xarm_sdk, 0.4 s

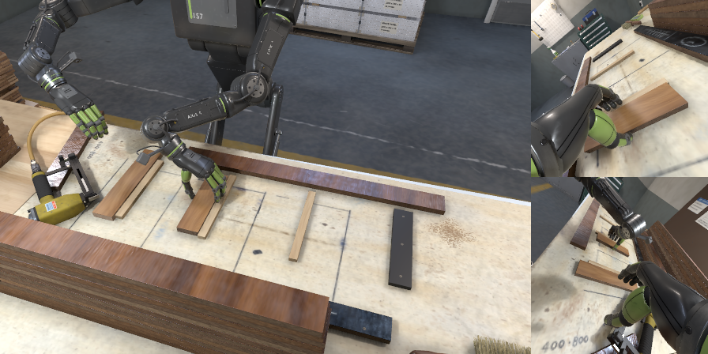R 483 -233 130, 4 17 -98, 30 94 18, 78, tips 15 0 124, 21 93 125, 4 93 125, -12 93 121, -28 95 107. L 550 129 24, 12 17 -98, 3 -98 -17, 60, tips 15 -10 124, 21 -85 126, 4 -85 125, -12 -86 122, -28 -85 110. Camera 1214 495 785, -70 -20 -68, -28 96 0
right.set_servo_cartesian([483.1, -232.8, 129.9, 169.9, -0.7, 162.5])
right.set_gripper_position(687)
right.move_thumb(14.7, 0.3, 124.2)
right.move_index(21.1, 92.8, 125.4)
right.move_middle(3.7, 93.0, 125.5)
right.move_ring(-12.5, 93.4, 121.5)
right.move_little(-27.6, 95.3, 106.9)
left.set_servo_cartesian([550.4, 128.6, 23.5, -170.0, -7.0, 0.3])
left.set_gripper_position(535)
left.move_thumb(15.1, -9.9, 124.0)
left.move_index(21.4, -85.4, 125.8)
left.move_middle(4.4, -85.3, 125.1)
left.move_ring(-12.1, -86.4, 121.7)
left.move_little(-28.0, -85.0, 109.6)

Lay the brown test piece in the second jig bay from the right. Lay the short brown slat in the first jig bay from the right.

right.set_servo_cartesian([482.8, -233.2, 130.1, 169.9, -0.7, 162.5])
right.set_gripper_position(692)
right.move_thumb(14.5, -0.3, 124.3)
right.move_index(21.1, 93.0, 125.4)
right.move_middle(3.7, 93.2, 125.5)
right.move_ring(-12.4, 93.5, 121.4)
right.move_little(-27.6, 95.3, 107.1)
left.set_servo_cartesian([545.6, 129.7, 48.4, -170.2, -7.0, -3.2])
left.set_gripper_position(616)
left.move_thumb(14.9, -2.7, 124.7)
left.move_index(21.4, -90.4, 125.8)
left.move_middle(4.4, -89.7, 125.1)
left.move_ring(-12.1, -90.4, 121.7)
left.move_little(-28.0, -91.0, 108.6)
